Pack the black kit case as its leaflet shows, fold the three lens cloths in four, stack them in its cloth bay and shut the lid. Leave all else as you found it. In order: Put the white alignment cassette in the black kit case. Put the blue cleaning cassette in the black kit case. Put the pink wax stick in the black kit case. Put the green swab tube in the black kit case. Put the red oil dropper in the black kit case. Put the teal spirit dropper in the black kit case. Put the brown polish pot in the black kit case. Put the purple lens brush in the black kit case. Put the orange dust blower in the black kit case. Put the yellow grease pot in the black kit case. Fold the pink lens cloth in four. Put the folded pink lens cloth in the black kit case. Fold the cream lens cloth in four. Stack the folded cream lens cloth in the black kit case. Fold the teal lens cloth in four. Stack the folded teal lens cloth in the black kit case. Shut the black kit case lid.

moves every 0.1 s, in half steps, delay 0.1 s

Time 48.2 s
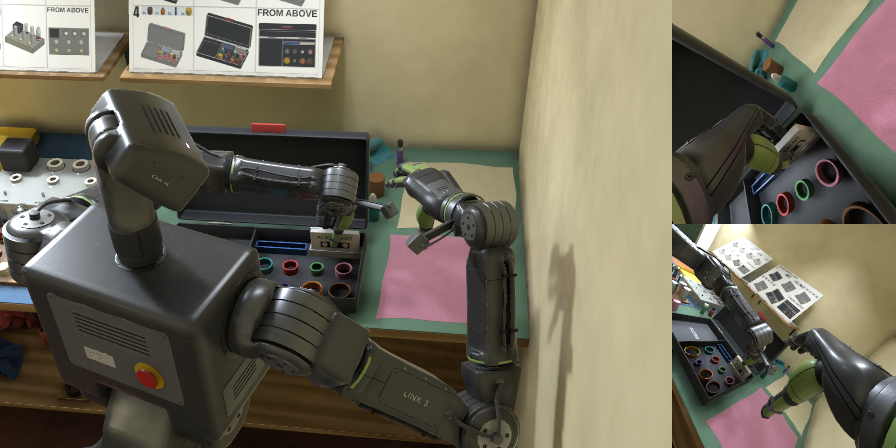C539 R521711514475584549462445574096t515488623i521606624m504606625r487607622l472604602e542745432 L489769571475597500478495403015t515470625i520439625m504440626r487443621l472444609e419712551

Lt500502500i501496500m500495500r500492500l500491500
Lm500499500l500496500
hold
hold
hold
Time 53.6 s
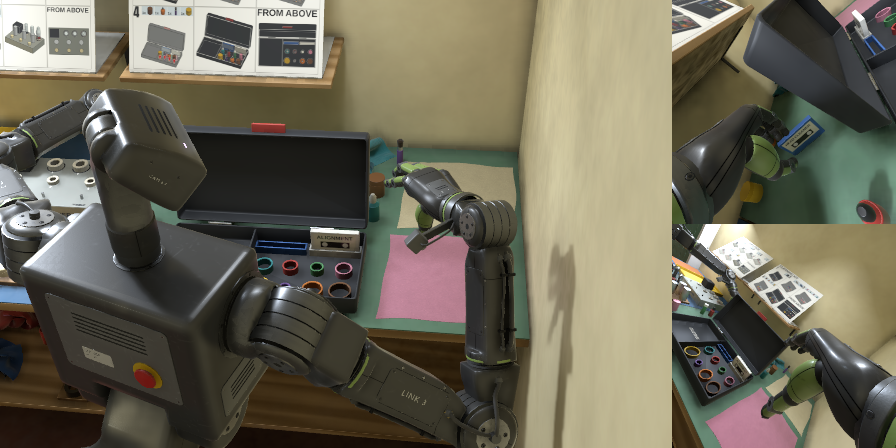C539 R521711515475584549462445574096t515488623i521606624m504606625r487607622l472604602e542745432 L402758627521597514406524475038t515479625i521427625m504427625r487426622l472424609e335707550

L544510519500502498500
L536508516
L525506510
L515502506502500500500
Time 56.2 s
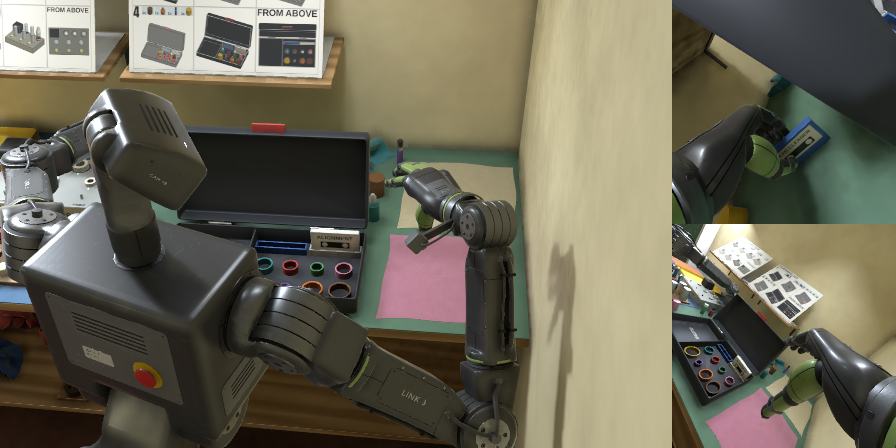C539 R521711515475584549462445574096t515488623i521606624m504606625r487607622l472604602e542745432 L413770633523596515406526476036t515479625i521428625m504428625r487427622l472425609e349714556

hold
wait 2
Lt500494500i500505500m500505500r500505500l500505500
hold
Li500505500m500505500r500505500l500505500
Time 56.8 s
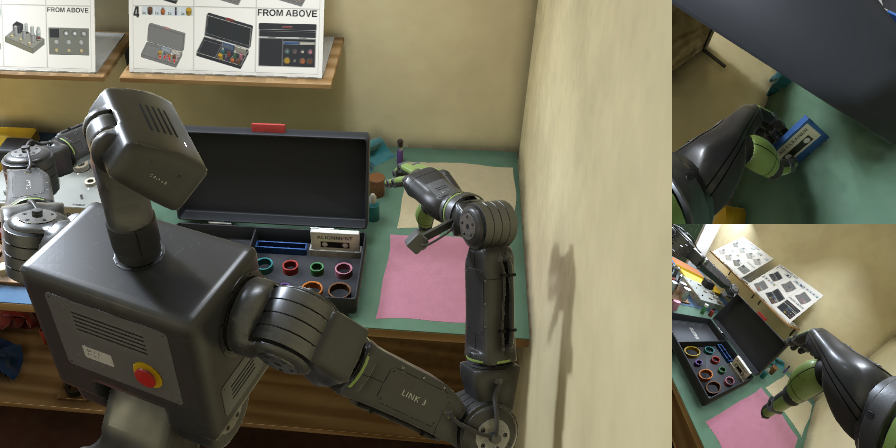C539 R521711514475584549462445574096t515488623i521606624m504606625r487607622l472604602e542745432 L413771633523596515406526477034t515478625i521429625m504428625r487428622l472426609e350715556

Lt500495500i500505500m500505500r500505500l500505500
Lt500495500i500505500m500505500r500505500l500505500
Lt500495500i500505500m500505500r500505500l500506500
Lt500495500i500505500m500505500r500505500l500506500
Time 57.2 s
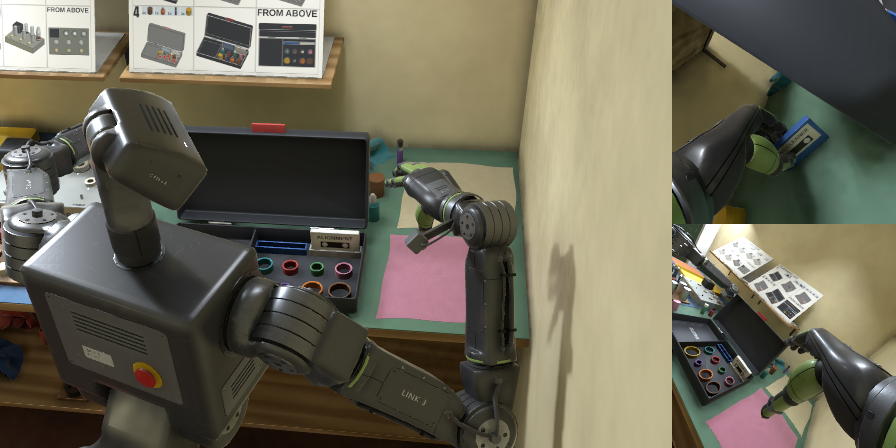C539 R521711514475584549462445574096t515488623i521606624m504606625r487607622l472604602e542745432 L413771633523596515406526477020t515470625i521436625m504435625r487435622l472433609e350715556

Lt500495500i500505500m500505500r500505500l500506500
Lt500495500i500505500m500505500r500505500l500506500
Lt500499500i500501500m500505500r500505500l501506500
Lm500506499r500506500l501506500
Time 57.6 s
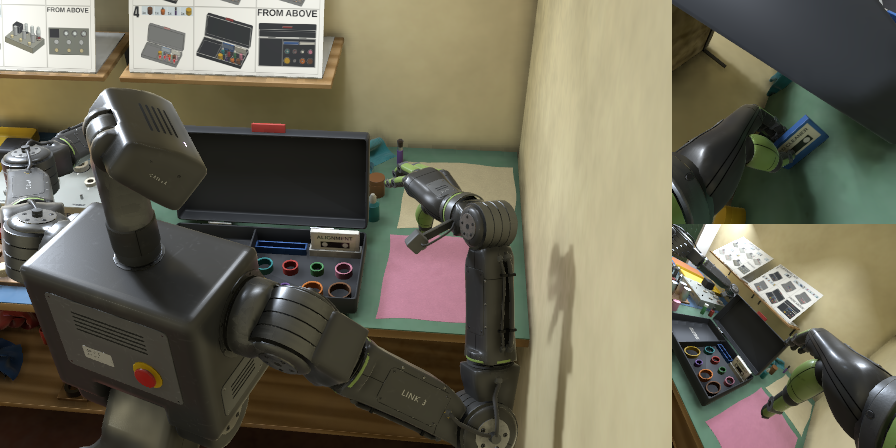C539 R521711514475584549462445574096t515488623i521606624m504606625r487607622l472604602e542745432 L413770633523596515406526476010t515466625i521440626m504441626r487441622l472441609e350715556

Lt501490497i500506498m500502499r500505500l500503500
Lt502479493i500510497m500502498
Lt503473489i499513495m500503497r501503499
Lt502475490m500504497r501504498
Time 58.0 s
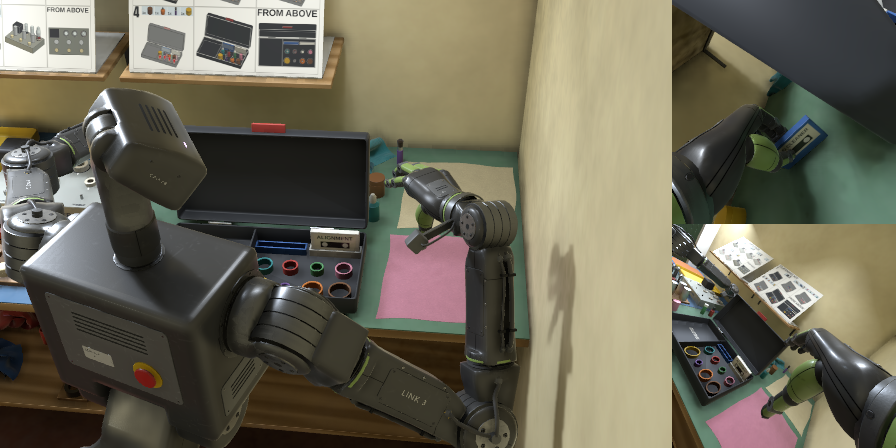C539 R521711514475584549462445574096t515488623i521606624m504606625r487607622l472604602e542745432 L413770633523596515406526477008t515466625i521441626m504443625r487446622l472445610e350715556

Li499514495m500505498r501505498l501501500
Lr501504498
Li500515495
Lt501477491
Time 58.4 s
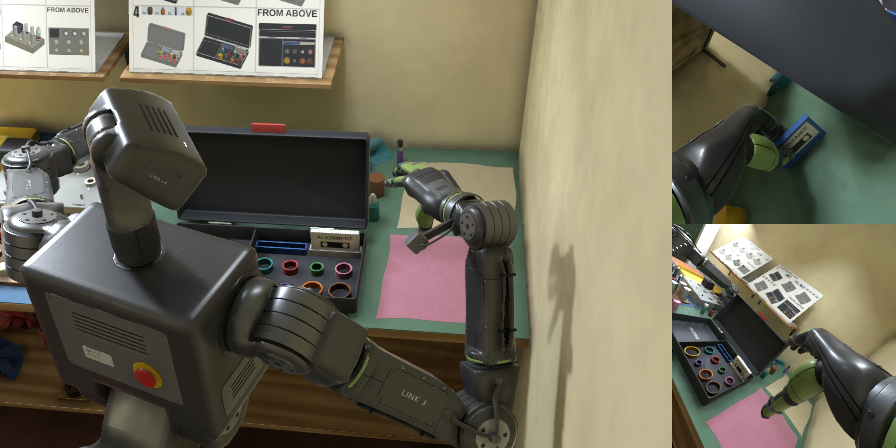C539 R521711514475584549462445574096t515488623i521606624m504606625r487607622l472604602e542745432 L413770633523596515406526477007t516464624i521441626m504443625r488446622l473446610e350715556

hold
hold
L498494498
L494488497
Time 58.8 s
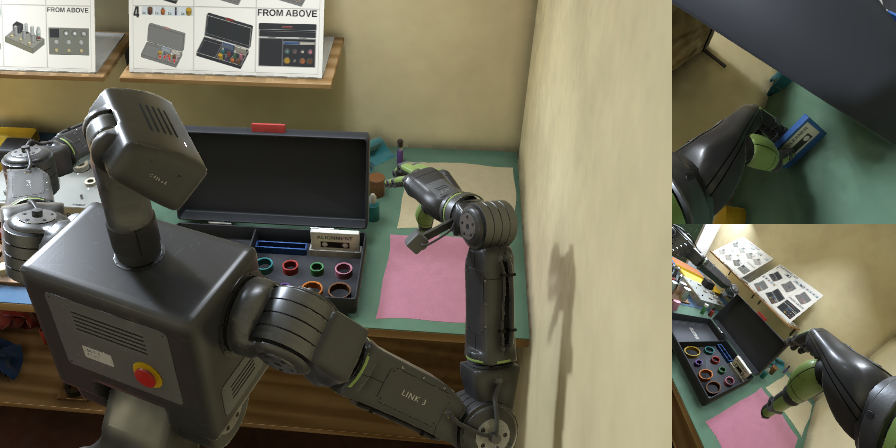C539 R521711514475584549462445574096t515488623i521606624m504606625r487607622l472604602e542745432 L413770633523596515406526476007t516464625i522441626m504444625r488446622l473446610e350715556

L487478494502500500500
L477468492504500501500
L461462488508502501500
L448458482510504502500
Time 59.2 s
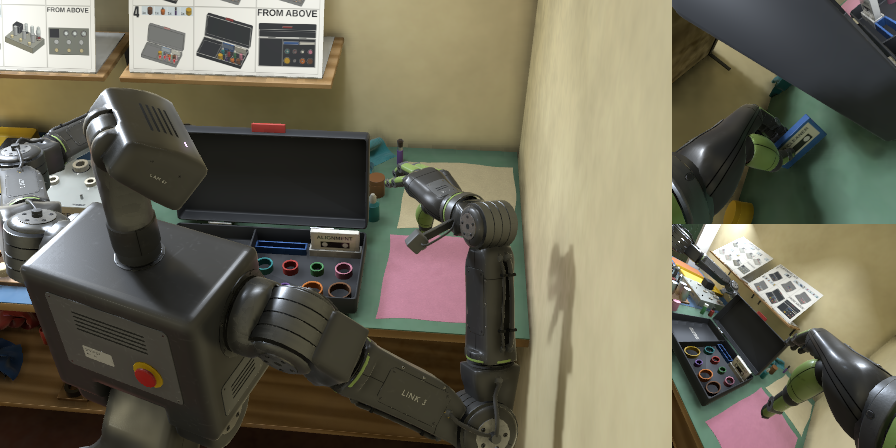C539 R521711515475584549462445574096t515488623i521606624m504606625r487607622l472604602e542745432 L410766632523596517406526477007t516464625i522441626m504444625r488446622l473446610e346713555

L440454472512506502500
L437452466510506504500i498515494r500502499
L442448458507506507500
L449446453503504507500
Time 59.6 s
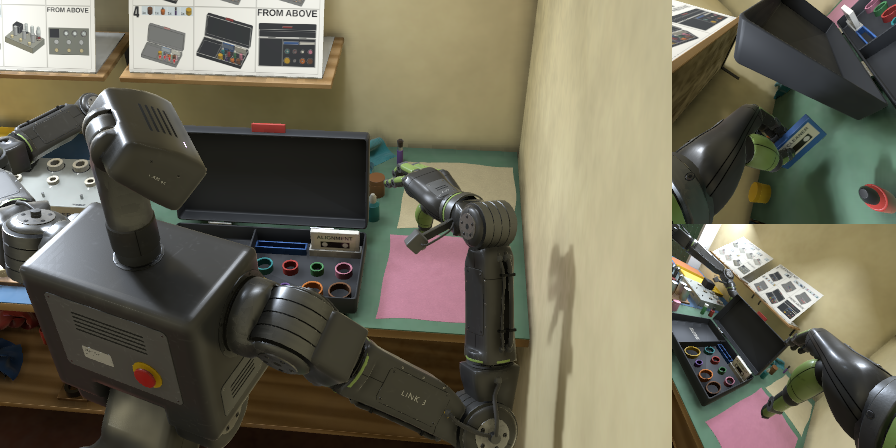C539 R521711514475584549462445574096t515488623i521606624m504606625r487607622l472604602e542745432 L397756627521595523405525483007t516464625i521441626m504444625r488446622l473446610e333709548

L458452449501500506500
L464458446497494506500
L473468441495486505500
L479478440495478505500
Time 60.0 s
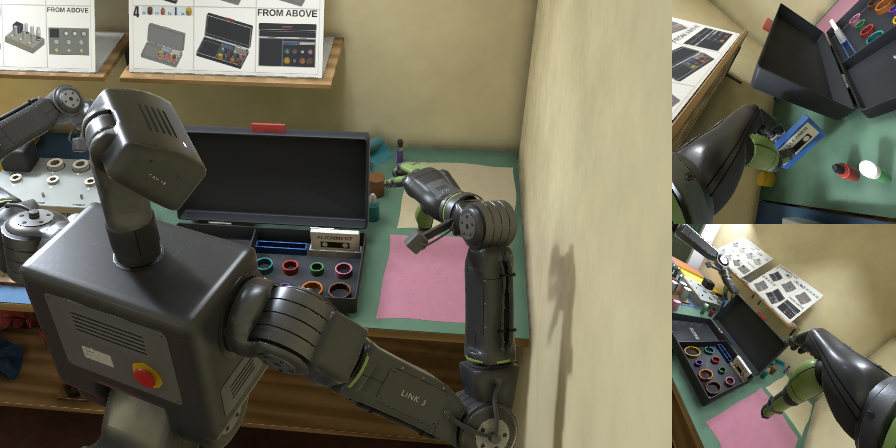C539 R521711515475584549462445574096t515488623i521606624m504606625r487607622l472604602e542745432 L388747616516596524404521481007t516464625i520441626m504444625r488446622l473446610e321703539

L483486439493472503500
L485488439494470501500t500477491
L488490437494470501500
L490490438491470503500
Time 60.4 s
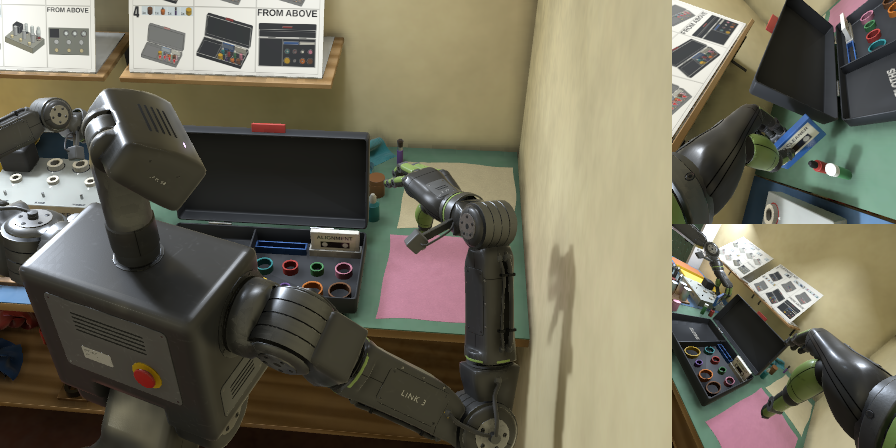C539 R521711515475584549462445574096t515488623i521606624m504606625r487607622l472604602e542745432 L384745603509597523410517461007t515464625i520441626m504444625r488446622l473446610e312700527

L497492441491468503500
L506494446494468501500
L524496453494468499500
L539498460496468499500
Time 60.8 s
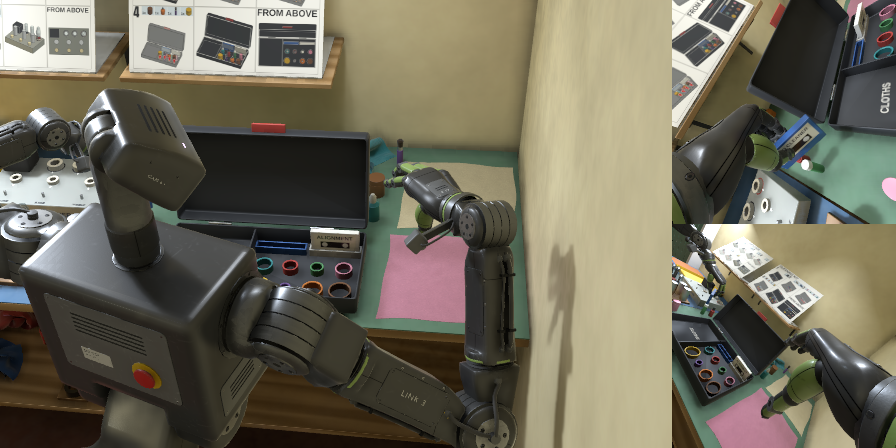C539 R521711514475584549462445574096t515488623i521606624m504606625r487607622l472604602e542745432 L383743591503598520421514440007t515464625i520441626m504444625r488446622l473446610e307698518

L552500466496468497500
L558502469496468497500
L560502469496468497500
L560502469498468498500
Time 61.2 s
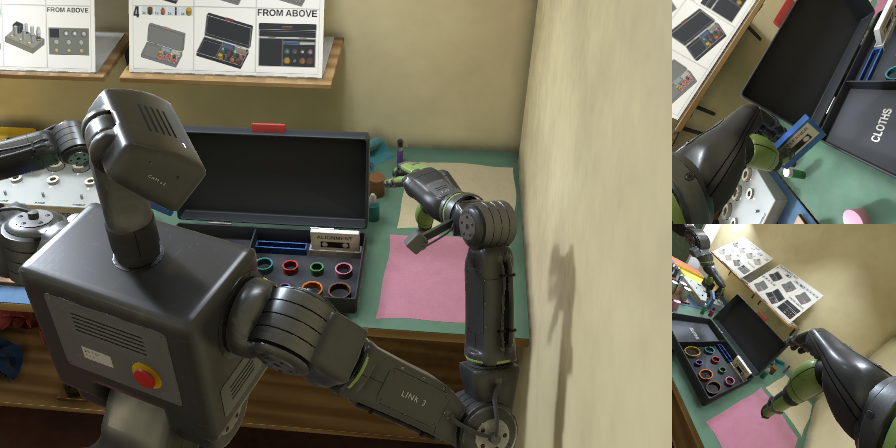C539 R521711514475584549462445574096t515488623i521606624m504606625r487607622l472604602e542745432 L394744583499598518437513423007t515464625i520441626m504444625r488446622l473446610e309698523

L563502472499470496500e546508570
L567502474499474496500e557506574
L574504479500482498500e574506581
L580508482500486498500e583514578
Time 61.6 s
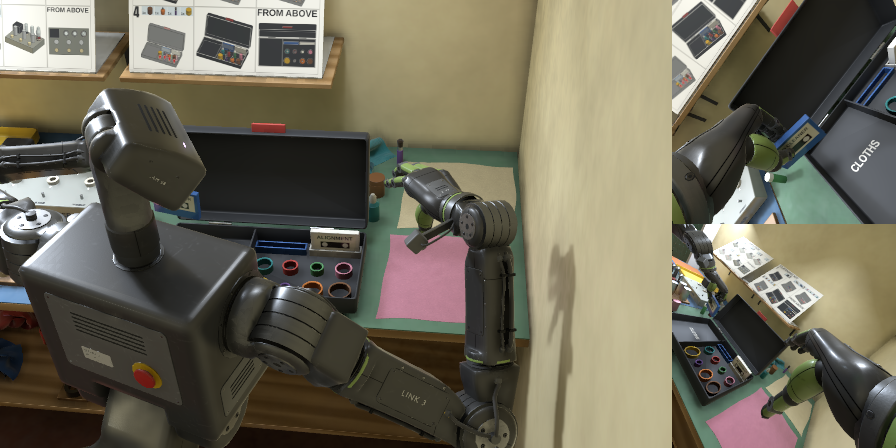C539 R521711514475584549462445574096t515488623i521606624m504606625r487607622l472604602e542745432 L408745578499599517455514412007t515464625i520441626m504444625r488446622l473446610e319701537

L583508485500490498500e592516573
L587508487501492496500e595512566
L587510487502492498500
L587508487502494498500
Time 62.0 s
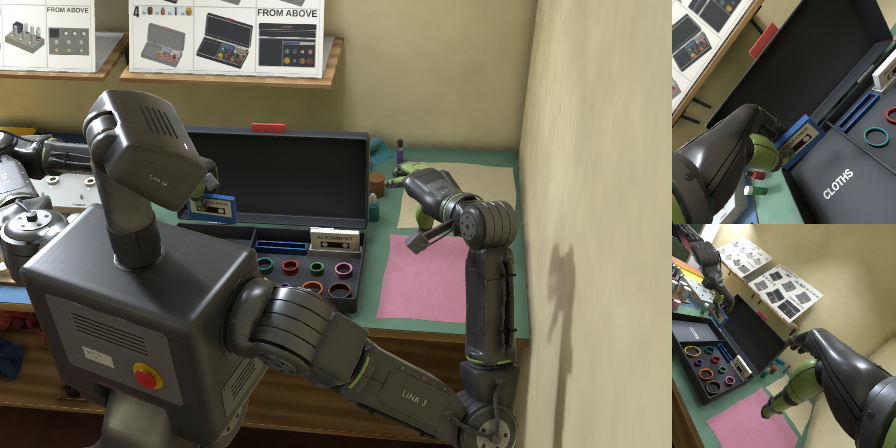C539 R521711515475584548462445574096t515488623i521606624m504606625r487607622l472604602e542745432 L427747575499598517462516409007t515464625i520441626m504444625r488446622l473446610e338703552

L585514489502494498500t499477491m501504499
L580518494
L575524498500498498500
L569530501500498498500e573518512
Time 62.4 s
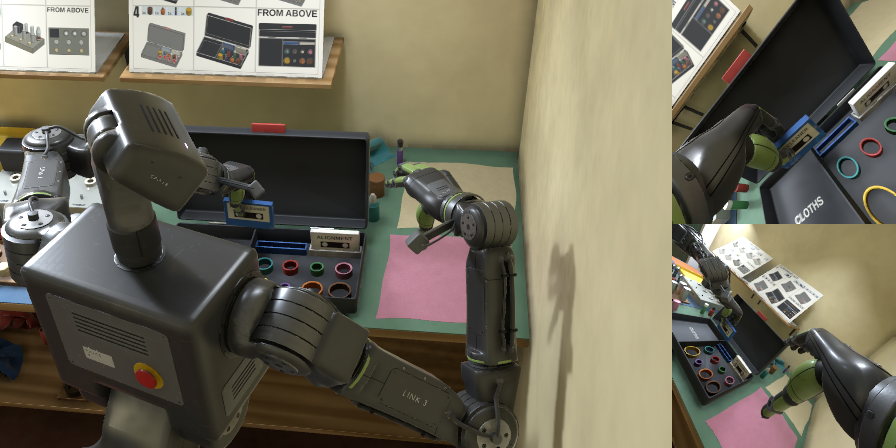C539 R521711514475584549462445574096t515488623i521606624m504606625r487607622l472604602e542745432 L445751574499598519465517408007t515464625i520442626m504443625r488446622l473446610e360707561

L554530503
L536526504
L518520503
L506512503
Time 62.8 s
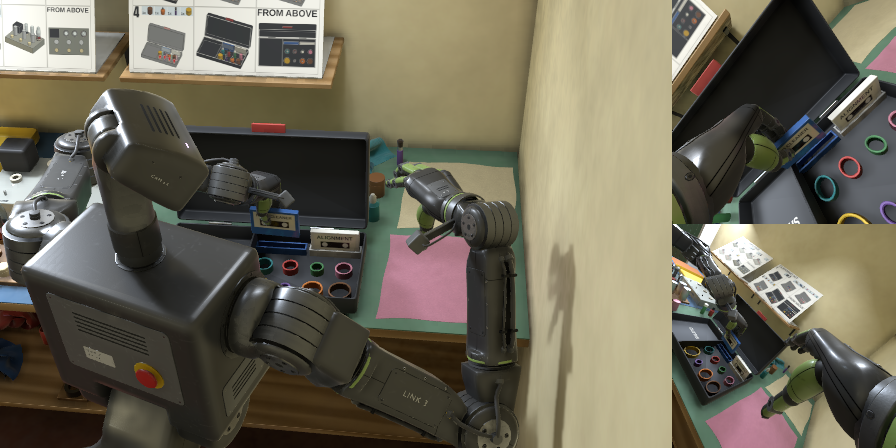C539 R521711514475584549462445574096t515488623i521606624m504606625r487607622l472604602e542745432 L456757574499598519466517407007t515464625i520442626m504443625r488446622l473446610e373711562

L500504502
L498500500
hold
hold
hold
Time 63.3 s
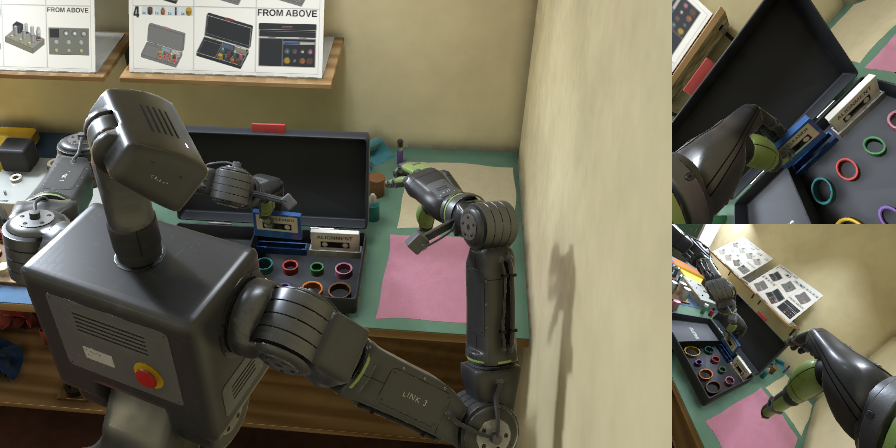C539 R521711514475584549462445574096t515488623i521606624m504606625r487607622l472604602e542745432 L457759575500598519466517408007t515464625i520442626m504443625r488446622l473446610e374713562

hold
hold
L496498501
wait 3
L498500500
L498504500498498498500
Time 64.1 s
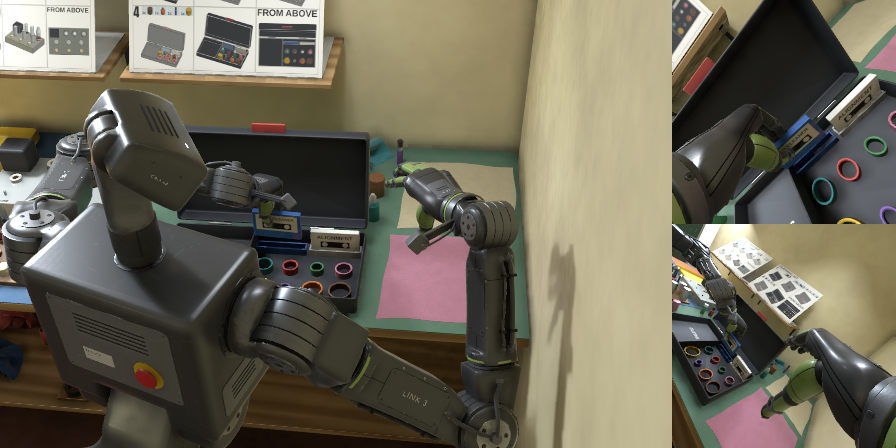C539 R521711514475584549462445574096t515488623i521606624m504606625r487607622l472604602e542745432 L457759575500598519466517408007t515464625i520442626m504443625r488446622l473446610e374712562

L500510498497496495500
L500514500497496495500
L498516500
L498514500498498498500
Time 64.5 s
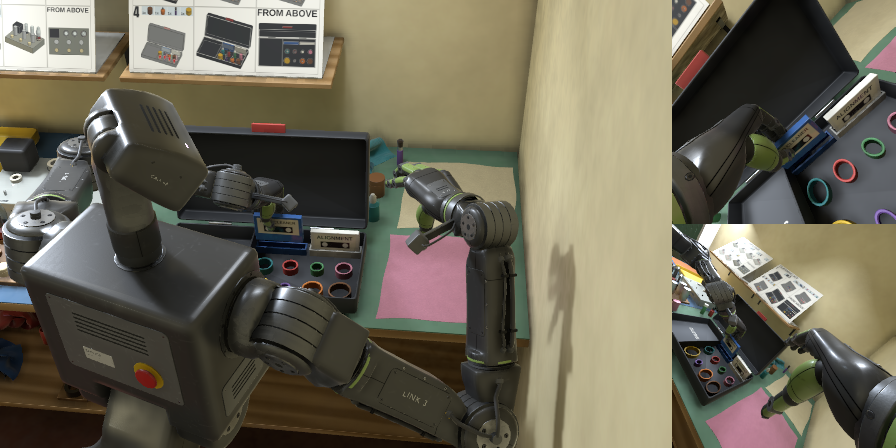C539 R521711514475584549462445574096t515488623i521606624m504606625r487607622l472604602e542745432 L457761575502599517469516406007t515464625i520442626m504443625r488446622l473446610e373714562

L498512498
L498508498
hold
hold
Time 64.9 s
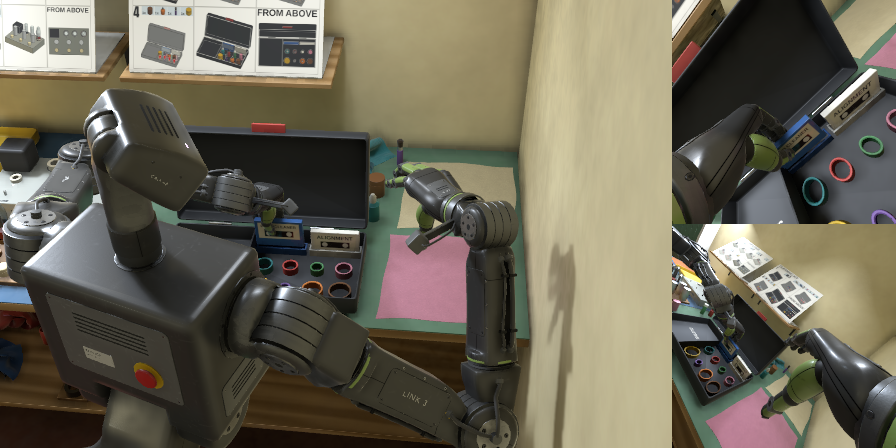C539 R521711514475584549462445574096t515488623i521606624m504606625r487607622l472604602e542745432 L457764575502599516469516406007t515464625i520442626m504443625r488446622l473446610e373716562

hold
L498498500
L498500500
hold
L498502500
L498502500
L498504500
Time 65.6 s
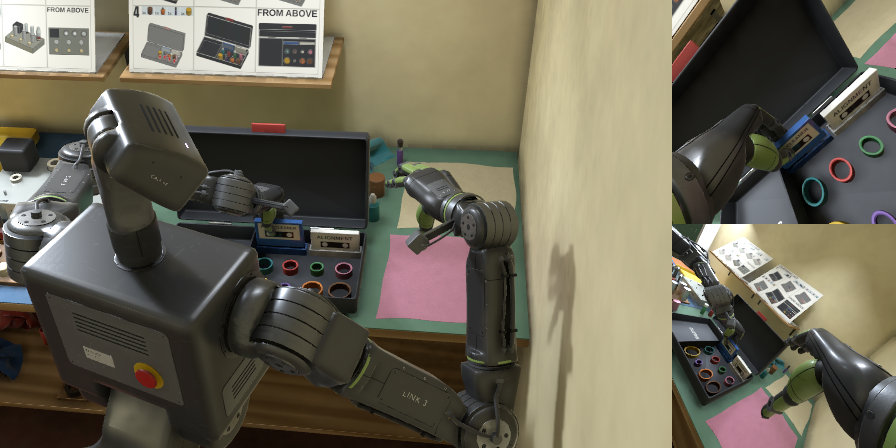C539 R521711514475584549462445574096t515488623i521606624m504606625r487607622l472604602e542745432 L457764575502599516469516406007t515464625i520442626m504443625r488446622l473446610e373716561

L498506500
L496506499
L496506499
L498508498
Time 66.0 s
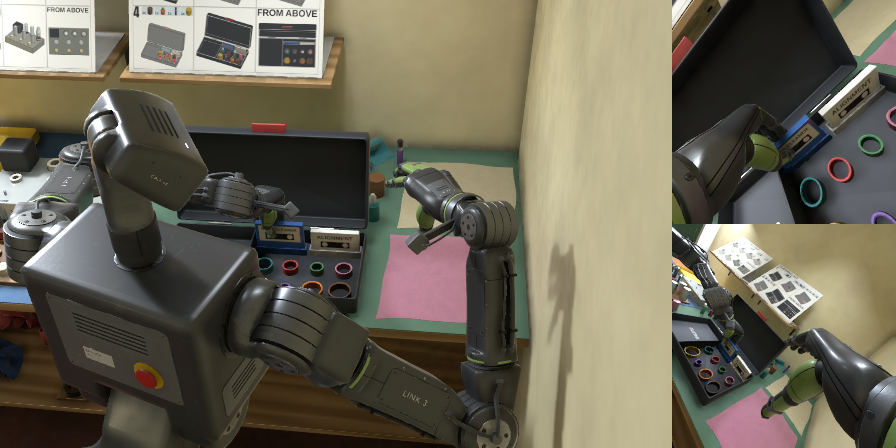C539 R521711514475584549462445574096t515488623i521606624m504606625r487607622l472604602e542745432 L457766575502599516469516406007t515464625i520442626m504443625r488446622l473446610e373717561

L498508498e502498500
L498506500
L498506500
L496506497
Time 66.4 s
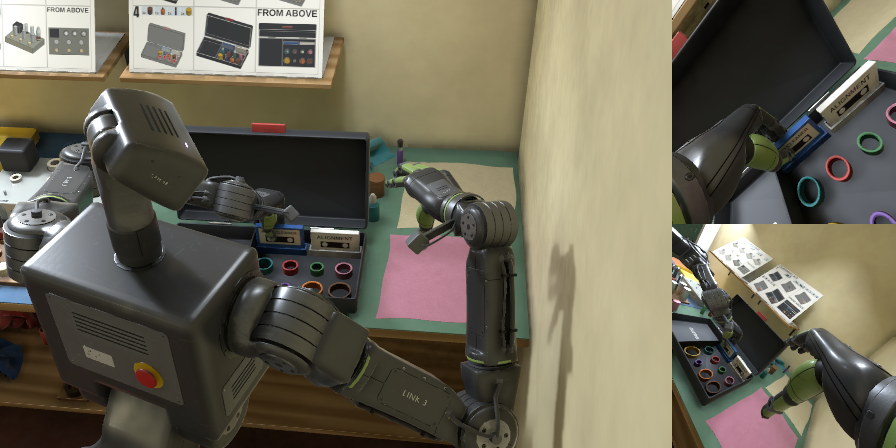C539 R521711514475584549462445574096t515488623i521606624m504606625r487607622l472604602e542745432 L457768575502599516469516406007t515464625i520442626m504443625r488446622l473446610e374717561

L496504497
L498504500t500477491i500516493m500503498r500501499
hold
hold
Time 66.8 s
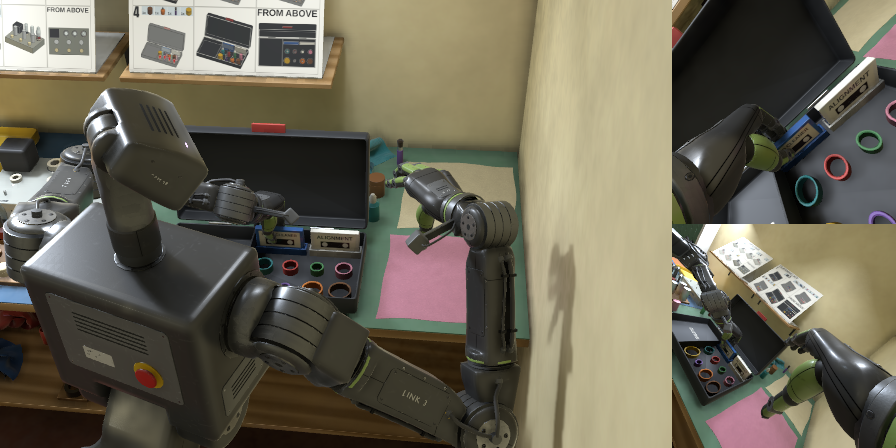C539 R521711514475584549462445574096t515488623i521606624m504606625r487607622l472604602e542745432 L457769575502599516469516406007t515464625i520442626m504444625r488446622l473446610e374718561

hold
Lt500488497i500508498m500502500r500501500
Lt500501500i499500500m500500501r500501500
Lt500502500i500498500m500498500r500498500l500498500
Lt500504499i500496499m500496499r500496500l500495500
Lt500508499i500492499m500491499r499486501l500487500
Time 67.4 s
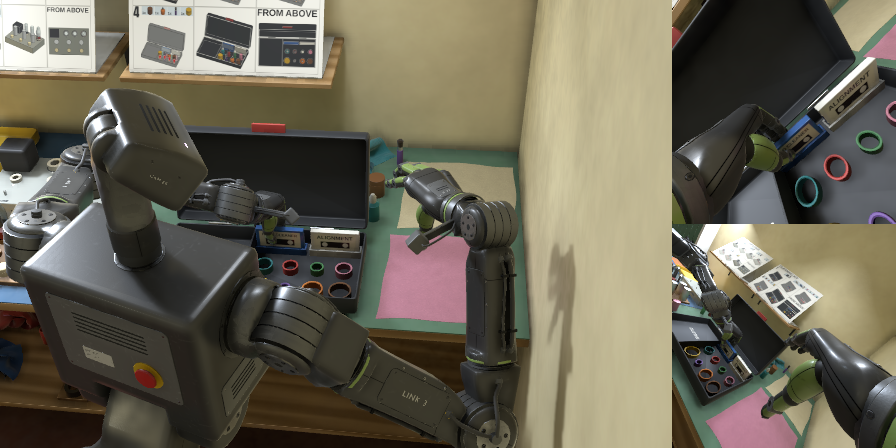C539 R521711514475584549462445574096t515488623i521606624m504606625r487607622l472604602e542745432 L457769575502599516469516406010t515466625i521440626m504443626r487445621l473446610e374718561

Li500492499m500492500r500491500l500491500
Lt500504500i500496500r500493500l501493500
Ll500495500
hold
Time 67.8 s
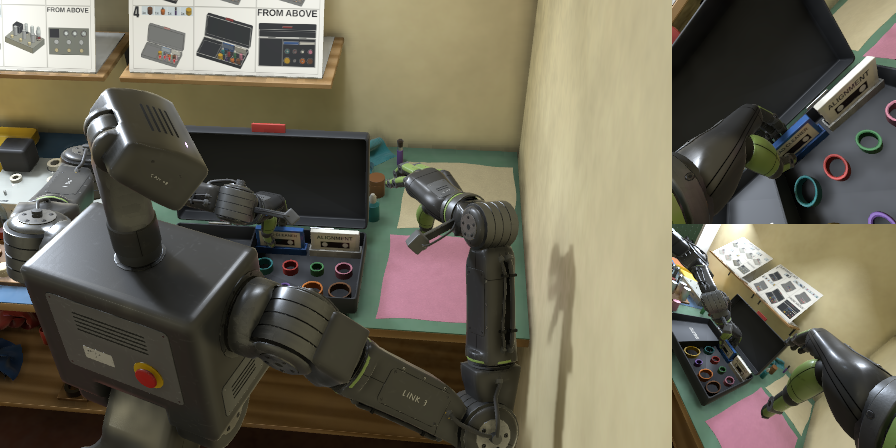C539 R521711514475584549462445574096t515488623i521606624m504606625r487607622l472604602e542745432 L457770575502599516469516406025t515473624i521432625m504434625r487434622l473435610e374718561

hold
L496492499r500499500
L496486499t500501500i500499500m500498500r500498500l500498500
L496474497
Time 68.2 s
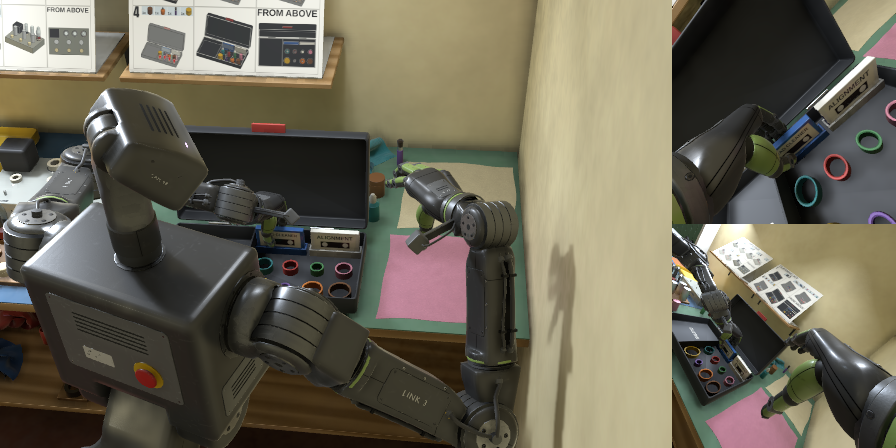C539 R521711514475584549462445574096t515488623i521606624m504606625r487607622l472604602e542745432 L457769575502599516469516406025t515473624i521433625m504434625r487433622l473431610e373718561

L495464495t500503500i500497500m500497500r500497500l500497500
L487456494500502500500
L473454494498506500500t500505500i500496500m500496500r500496500l500496500
L455458491496510499500
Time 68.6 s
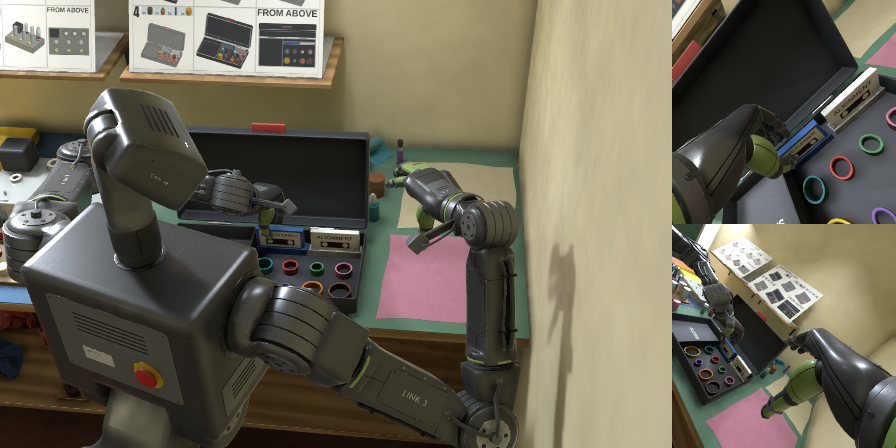C539 R521711514475584549462445574096t515488623i521606624m504606625r487607622l472604602e542745432 L456763574502599516469516406030t515475624i521431625m504431625r487430622l473428610e372715562

L439464486494512499500t500505500i500495500m500495500r500495500l500495500e428470493
L428468484492516501500
L420474483492518501500t500504500i500496500m500496500r500496500l500496499
L417480485494520501500
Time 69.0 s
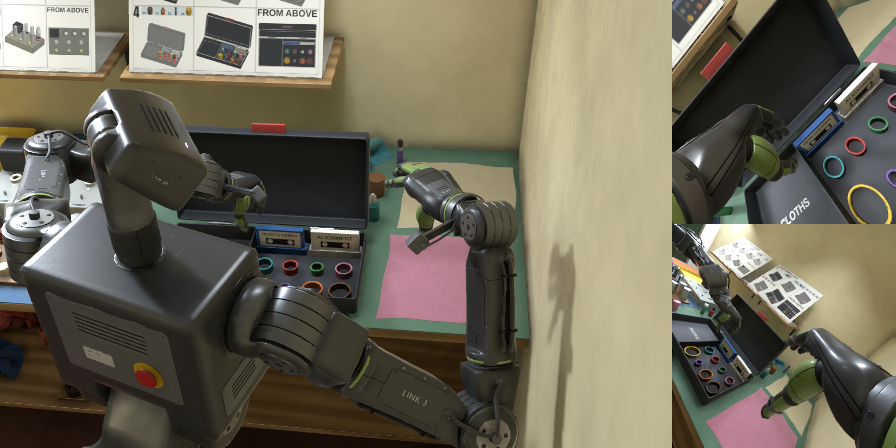C539 R521711514475584549462445574096t515488623i521606624m504606625r487607622l472604602e542745432 L444755572503599512460512409040t515480624i521426625m504426625r487425622l473423610e357709560

L415486487494524501500t500503500i500498500m500498500r501498500l500498500
L415492489494526501500
L414498490495528503500i500499500m500499500r500498500l500498500
L414502492495530503500r500499500l500499500
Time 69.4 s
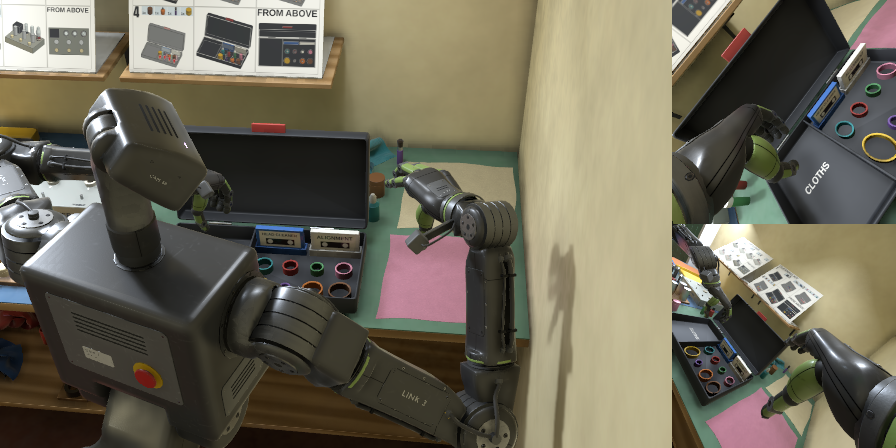C539 R521711514475584549462445574096t515488623i521606624m504606625r487607622l472604602e542745432 L427752569504600507445508417045t515484624i521423625m504423625r488423622l473420609e334705549

L414504492495530503500t500501500i500498500m500499500r500499500l500499500
L414502492495528503500m500499500r500499500
L414502490495528503500t500501500m500498500l500499500
L416504491497528504500t500501500m500499500r500499500
